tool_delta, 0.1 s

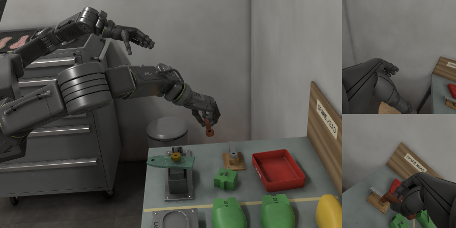R 55 584 1038, 15 98 9, 99 -15 4, 9, tips 13 26 104, 20 48 106, 6 48 105, -9 36 47, -18 35 43. L -144 448 1354, 53 65 -55, -74 3 -67, 81, tips 13 10 103, 18 -89 104, 3 -89 105, -11 -90 102, -24 -88 86. Base. Camera 1558, -4 47 88, 100 9 0

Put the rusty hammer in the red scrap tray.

R476565510486507496491t501519493i498490496m499491496r500500500l500500500 L500500500500500500500 B500500500
